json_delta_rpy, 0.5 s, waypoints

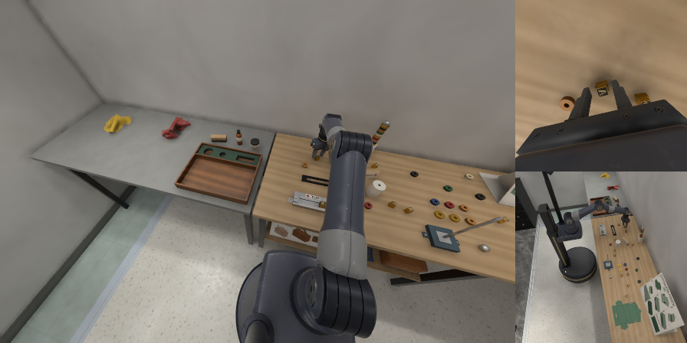R 720 1 33, 0 0 -100, 53 -85 0, 40. Base. Camera 14 171 745, 58 14 -80, 24 -97 0

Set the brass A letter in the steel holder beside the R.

{"arm": {"position": {"x": -0.1, "y": 0.1, "z": -3.9}, "grip": 0.00}, "base": {"forward": 0.0, "left": 0.7, "turn_left": 0.0}}
